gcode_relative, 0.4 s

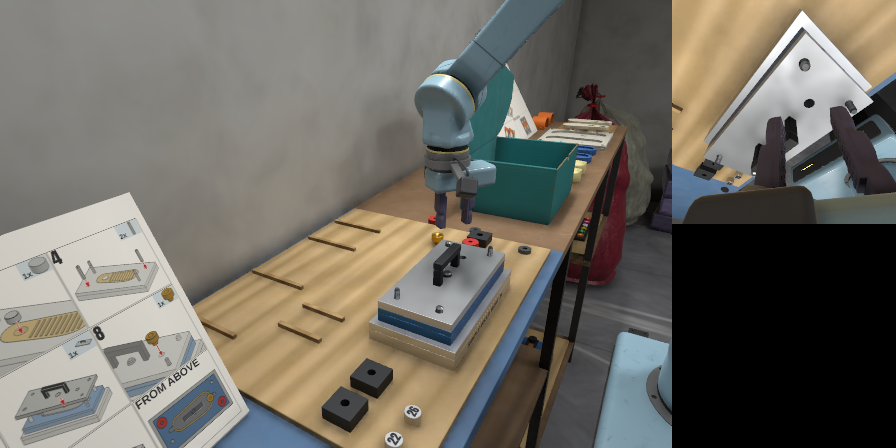R 448 -73 137, 0 1 -100, -61 -79 0, 36. Camera 194 570 432, 54 -74 -40, -82 -57 -5

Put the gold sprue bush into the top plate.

G91 G1 X19.6 Y-50.5 Z-20.7 A0.2 B0.1 C42.8 S35.9
